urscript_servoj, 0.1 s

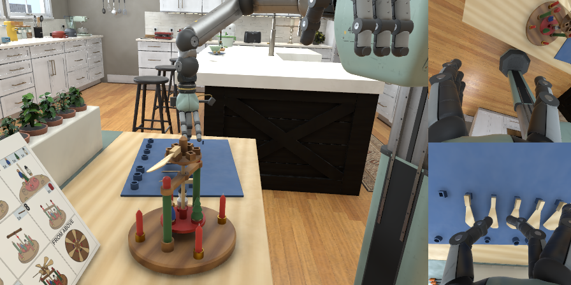R joints 97 68 -125 99 -59 1 32, 456 -433 114, 0 6 -100, 5 100 6, 24, tips 0 -22 145, 23 102 129, 0 20 147, -23 102 129. L joints 161 47 -138 121 -79 42 -122, 417 299 479, 0 0 -100, 0 -100 0, 126, tips 0 76 145, 23 -74 147, 0 -74 147, -23 -74 147. Torso joints 825. Base. Camera 683 680 493, -26 -90 -34, -96 27 3
servoj([1.6999, 1.1884, -2.1887, 1.7294, -1.0380, 0.0233, 0.5646]) # right
rq_move(207) # right
set_thumb([0.000, -0.022, 0.145]) # right
set_index([0.023, 0.102, 0.129]) # right
set_middle([0.000, 0.020, 0.147]) # right
set_ring([-0.023, 0.102, 0.129]) # right
servoj([2.8109, 0.8194, -2.4118, 2.1112, -1.3744, 0.7293, -2.1234]) # left
rq_move(0) # left
set_thumb([0.000, 0.076, 0.145]) # left
set_index([0.023, -0.074, 0.147]) # left
set_middle([0.000, -0.074, 0.147]) # left
set_ring([-0.023, -0.074, 0.147]) # left
set_torso([0.825])
set_base([0.000, 0.000, 0.0000])

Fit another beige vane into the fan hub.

servoj([1.6071, 1.2634, -2.1369, 1.6447, -1.0073, 0.0217, 0.5256]) # right
set_thumb([0.000, -0.021, 0.145]) # right
set_index([0.023, 0.102, 0.130]) # right
set_ring([-0.023, 0.102, 0.130]) # right
servoj([2.8117, 0.8172, -2.4116, 2.1088, -1.3760, 0.7315, -2.1256]) # left
set_torso([0.823])
set_base([0.000, 0.000, -0.0003])
